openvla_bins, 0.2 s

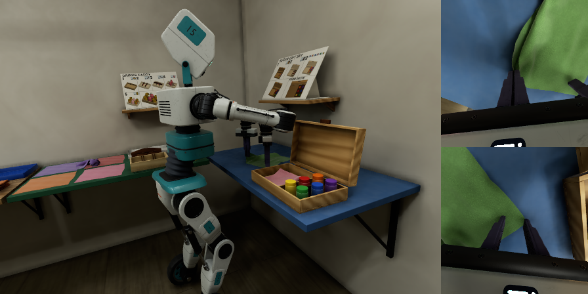R 266 93 1285, 8 97 23, -13 24 -96, 43. L 169 47 1426, 7 97 23, 84 6 -53, 2. Base. Camera 1234, -8 -97 -23

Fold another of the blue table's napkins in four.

128 129 129 128 128 128 85 128 128 128 128 128 128 0 128 128 128
